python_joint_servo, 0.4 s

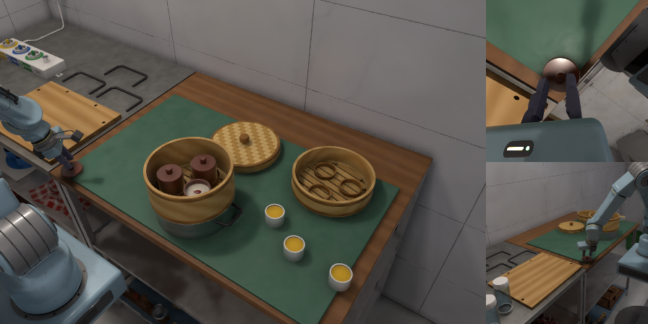R joints 92 -38 136 130 12 26 -110, 329 269 51, 23 -21 -95, -67 -74 0, 29. Torso joints 481. Camera -89 -676 865, 59 44 -68, 58 -81 -3
arm.servo_j([1.601, -0.659, 2.380, 2.273, 0.204, 0.454, -1.928])
arm.gripper.move(0.029)
torso.move(0.481)

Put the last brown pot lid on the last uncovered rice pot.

arm.servo_j([1.623, -0.696, 2.401, 2.259, 0.258, 0.431, -1.958])
